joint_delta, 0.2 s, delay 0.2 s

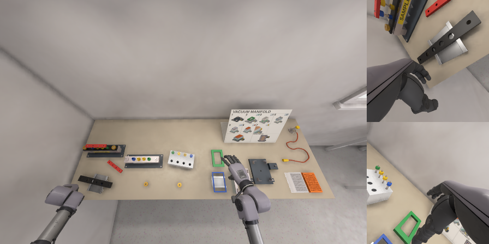R joints -38 9 127 22 -33 -18, 325 -255 208, 33 9 -94, 91 25 34, 96, tips 15 -12 123, 26 105 124, 5 106 125, -16 106 122, -40 102 103. L joints -32 46 83 13 -54 15, 163 668 109, -58 40 -71, -82 -29 50, 50, tips 15 -14 124, 23 -79 125, 5 -79 125, -11 -40 66, -27 -38 59. Torso joints 723. Base. Head 0 62. Camera 224 0 968, 47 0 -88, 0 -100 0

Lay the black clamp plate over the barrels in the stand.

Rt500500500 L457547515646676446501t500500500i500500500r500500500l500500500 B500500500
